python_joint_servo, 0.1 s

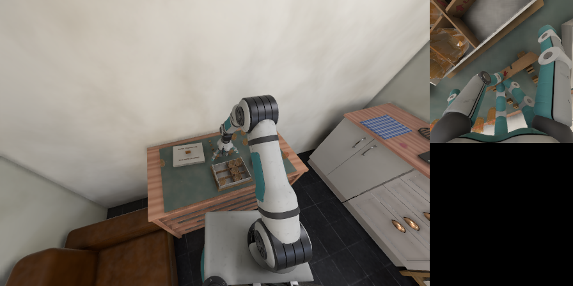R joints -10 48 98 1 30 -7, 618 101 64, 7 2 -100, 96 27 7, 1, tips 0 -7 146, 93 -31 143, 5 7 148, -7 7 148, -96 -31 142. Torso joints 838. Base. Camera 20 185 899, 64 -2 -77, -3 -100 0
arm.servo_j([-0.174, 0.843, 1.709, 0.016, 0.517, -0.116])
arm.gripper.move(0.001)
arm.move_thumb(0.000, -0.007, 0.146)
arm.move_index(0.093, -0.031, 0.143)
arm.move_middle(0.005, 0.007, 0.148)
arm.move_ring(-0.007, 0.007, 0.148)
arm.move_little(-0.096, -0.031, 0.142)
torso.move(0.838)
base.move(0.000, 0.000, 0.000)

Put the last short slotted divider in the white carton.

arm.servo_j([-0.174, 0.831, 1.713, 0.016, 0.525, -0.116])
arm.gripper.move(0.000)
arm.move_thumb(0.000, 0.002, 0.141)
arm.move_index(0.089, -0.029, 0.145)
arm.move_middle(-0.002, -0.003, 0.141)
arm.move_ring(0.001, -0.001, 0.141)
arm.move_little(-0.095, -0.031, 0.143)
